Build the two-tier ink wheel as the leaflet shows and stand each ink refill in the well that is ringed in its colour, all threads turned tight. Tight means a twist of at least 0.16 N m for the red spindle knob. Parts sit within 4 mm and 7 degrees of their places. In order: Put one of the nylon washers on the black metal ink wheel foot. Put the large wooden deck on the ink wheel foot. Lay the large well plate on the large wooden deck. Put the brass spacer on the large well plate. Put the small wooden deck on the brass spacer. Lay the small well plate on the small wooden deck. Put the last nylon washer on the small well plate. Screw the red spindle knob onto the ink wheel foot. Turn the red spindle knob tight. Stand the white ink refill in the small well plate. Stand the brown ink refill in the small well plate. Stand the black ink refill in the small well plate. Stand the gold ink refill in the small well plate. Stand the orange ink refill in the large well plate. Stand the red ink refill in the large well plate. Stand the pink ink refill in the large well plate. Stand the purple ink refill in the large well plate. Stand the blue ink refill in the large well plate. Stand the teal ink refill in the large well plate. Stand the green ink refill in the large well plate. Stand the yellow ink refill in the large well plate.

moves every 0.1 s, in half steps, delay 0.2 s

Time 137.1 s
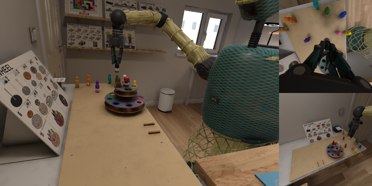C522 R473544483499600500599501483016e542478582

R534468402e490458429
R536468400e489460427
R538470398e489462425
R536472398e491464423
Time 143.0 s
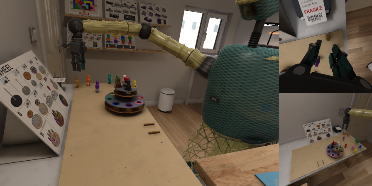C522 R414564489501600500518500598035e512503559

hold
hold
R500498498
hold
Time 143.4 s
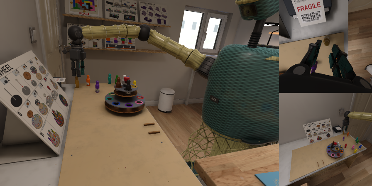C522 R413571490500600501517499599035e511505559

hold
R502514498
R500528498e497518505
R500534500
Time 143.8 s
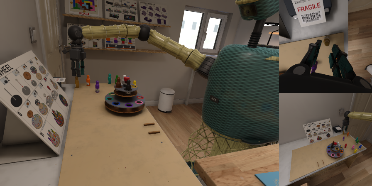C522 R413571490500600501517499599035e511505559

R500530500
R502516498
hold
hold
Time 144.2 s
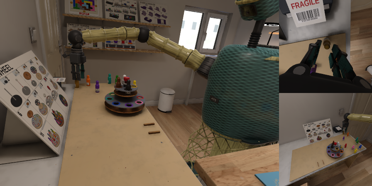C522 R413577490500600501517499599035e510508560

R502498500498500500474
hold
hold
hold
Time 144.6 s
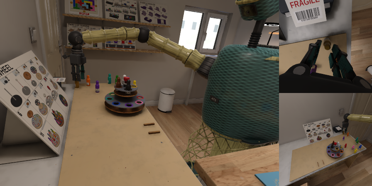C522 R413578490500600500517500599035e510508560

hold
hold
R504476497502500500493
R509452493
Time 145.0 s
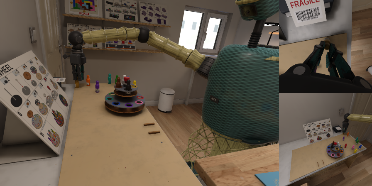C522 R413578490500600500517500599016e510508560

R530434482
R554432470500500500500e521470517
R571440461
R580452454
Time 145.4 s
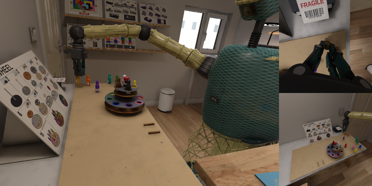C522 R417568487500600500517500599016e512504560

R586458451
R588458451e520474515
R586458451e518478514
R586458451e519474507
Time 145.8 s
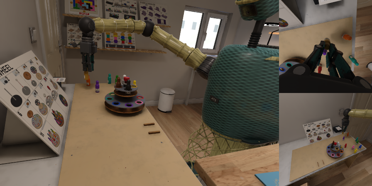C522 R434558478499600501517500599016e517497565

R586458451e519472503
R586456451e516472502
R586456451e516470498
R588460451e515470494
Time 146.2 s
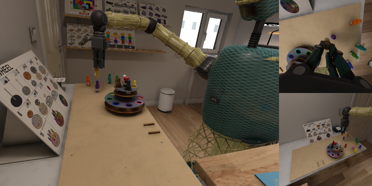C522 R453549468499600500517500599016e522491567

R586460451e515470492
R586458449e514468488
R586456449e514466486
R588458451e514466484
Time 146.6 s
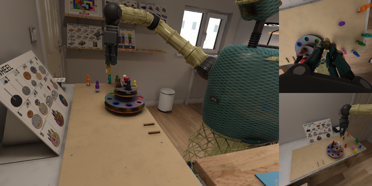C522 R471540458499600500517500599016e525485566

R586460451
R586466451
R580486452
R575514457
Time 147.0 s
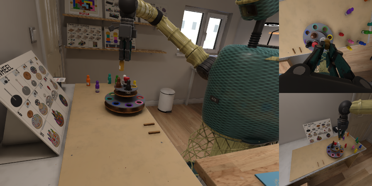C522 R490531448499600500517500599016e529477563

R554548468e490504487
R535572479
R515570490
R506552497
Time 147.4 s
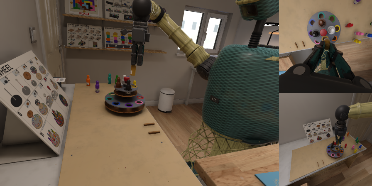C522 R504537440499600501517499599016e530473558

R504526499
hold
hold
hold
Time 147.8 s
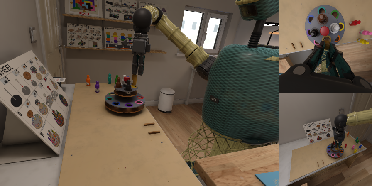C522 R505546440500600500517500599016e527476557

R500510500
R500522500498500500500
R498530500
R500530502e488518504
R502530500e488516502
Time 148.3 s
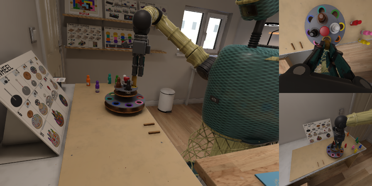C522 R505549440500600500517500599016e527476558

R502528498
R500516498
hold
hold
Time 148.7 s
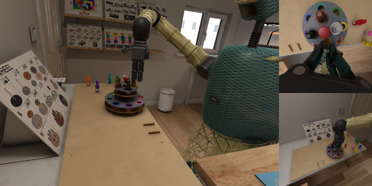C522 R505555440500600499517501599016e525479558

hold
R502500500500500500515
hold
hold
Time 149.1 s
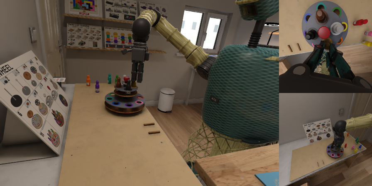C522 R505556440500600499517501599016e524479558

hold
R500496500
R498474500
R495452505500498500500
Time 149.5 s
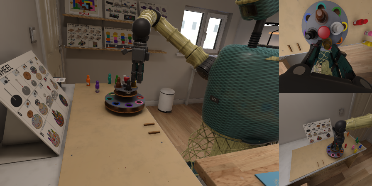C522 R505556440500600499517501599031e524479558

R482442515500494500500
R466448529500490500504
R444474548500486500500e503524536
R426498561500482500500e496540543
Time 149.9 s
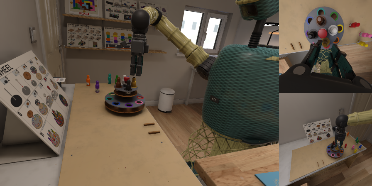C522 R502546442500600499514501599031e527477560

R421512568502480500500e496544541
R419516568502480500500
R421516568500480502500
R421516566500478502500
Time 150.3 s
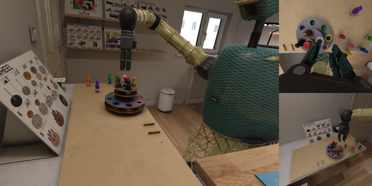C522 R487545456501600499500501600035e527484568

R421516568502478502500e496536529
R419516568502480502500e496536527
R419518568500480502500e497532523
R419516570500478502500e499530520
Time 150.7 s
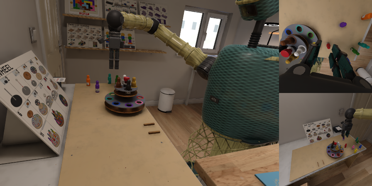C522 R469549470501600499485501599035e527492575

R421516568500478502500e496526513
R421516566502480502500e493526509
R419516566502480502500
R419516566500480502500
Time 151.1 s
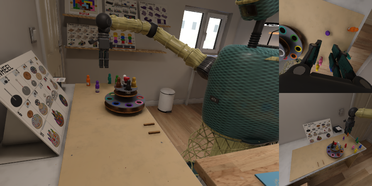C522 R452552485501600499470501595035e526499580

R423518566500480502500
R426526563500480502500
R440548549502484502500e488530500
R458566532502488502500
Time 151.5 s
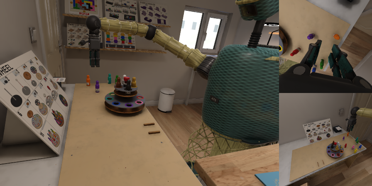C522 R435556499501600499456501590035e524503580

R478564517
R493548505
R502524500
R502508498500500502500
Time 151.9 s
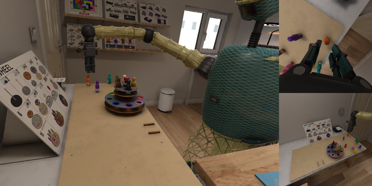C522 R427569506501600500449500586035e521509580

hold
hold
R504514497
R504530497500502502500
R502536500
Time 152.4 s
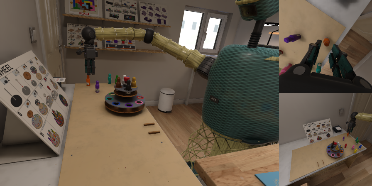C522 R427571506500600500449500586035e521510580

R502528500
R502516498
hold
hold
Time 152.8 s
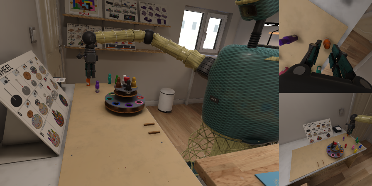C522 R427578506499600500450499587035e521512581

R500498500500500500474
hold
hold
hold
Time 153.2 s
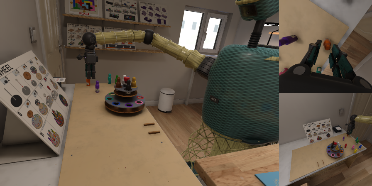C522 R427578506499600500450499587033e521512581

hold
hold
R504474497e502498502
R507448495500498500500e504490501
R520424487500496500500e510474501
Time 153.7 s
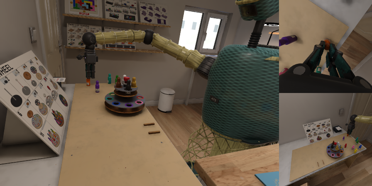C522 R427578506499600500450500587016e521512581

R539416474500494500500e515470504
R561432461500492500500e515476508
R578454450500490498500e516480510
R587474445502490498500e516484510
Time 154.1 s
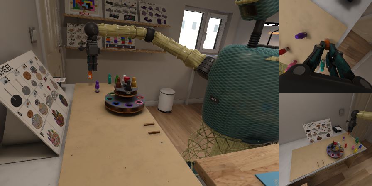C522 R433562502499600500447499585016e523508582

R591482442500488498500e514488510
R591484442500488498500e511490508
R591486442500488498500e509488505
R590486440500488498500e506486499
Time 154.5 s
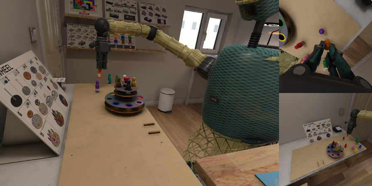C522 R451557491499600500440499580016e527504585

R590486440500488498500e503484493
R593486442500488498500e503482493
R593486442500488498500e503480490
R591486442498490498500e500480486
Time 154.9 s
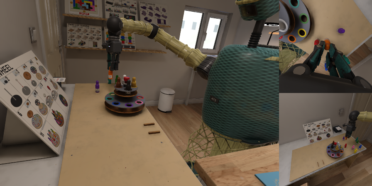C522 R471554479499600501433499575016e528501585

R590486440500488498500e497478480
R591490442500488498500
R587500445500488498500
R570524455500492498500
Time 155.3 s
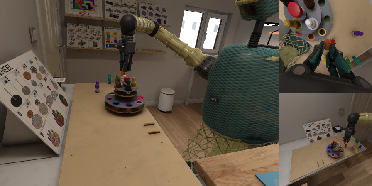C522 R490551467499600501427499568016e529496582

R548550469498494498500
R526558482
R509548493e486522498
R504526497500500498500e490516499
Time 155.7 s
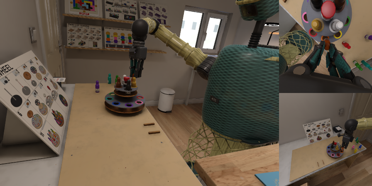C522 R503558459499600500423499564016e527493577

hold
hold
hold
R498510500
R498522500
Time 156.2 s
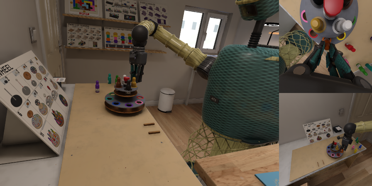C522 R504562458500600500423500564016e525496576

R498530500
R500530500
R502532500
R502528500
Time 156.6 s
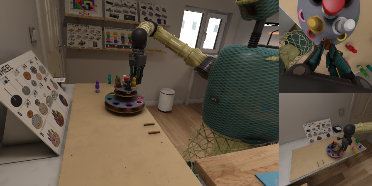C522 R503566458500600500423500564016e525497576

R500516500
hold
hold
hold
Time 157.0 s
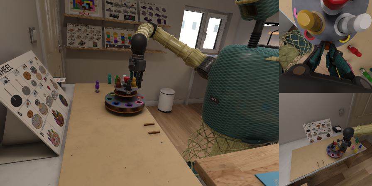C522 R504572458500600500423500564016e524499576

R500500498500500500515
hold
hold
R502500500
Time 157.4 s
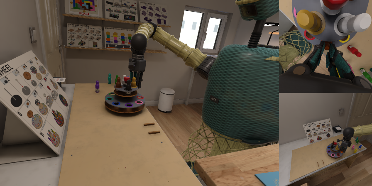C522 R504572458500600500423500564019e524499576

R502496500
R500476500
R498458500
R493454507500504500500e509492509
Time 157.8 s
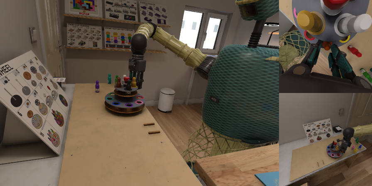C522 R504572458500600500423500564031e524498576

R482464517500510500504e510500515
R461482536500518500500e514510524
R443498553500526500500e515522532
R434508562500530500500
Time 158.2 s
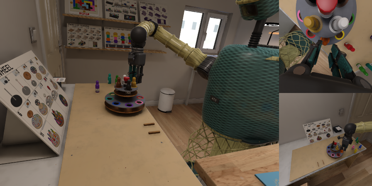C522 R502563460500600500425500566031e526497578

R432512560500532500500
R445516550502526502500
R459522538502520502500
R479530519500512502500
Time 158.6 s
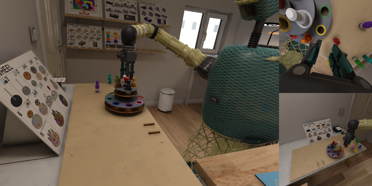C522 R488564472500600499441501581035e529501586

R491532507
R498522500
hold
hold
